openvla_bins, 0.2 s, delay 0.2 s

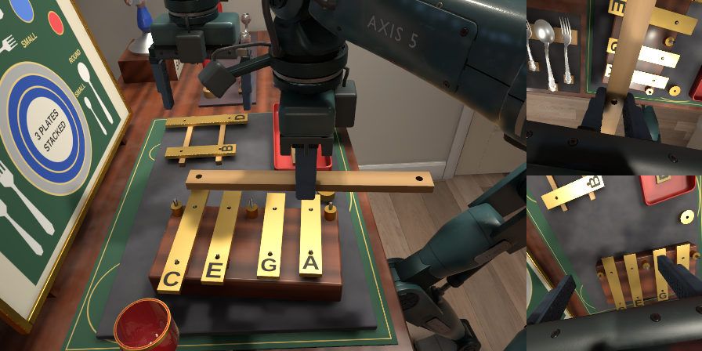R -84 -113 591, 5 77 64, 99 3 -11, 110. L 48 4 441, 6 77 63, 9 -64 77, 23. Base. Camera 504, -6 -77 -64

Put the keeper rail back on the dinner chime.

123 106 155 128 128 128 254 111 123 157 128 128 128 4 128 128 128
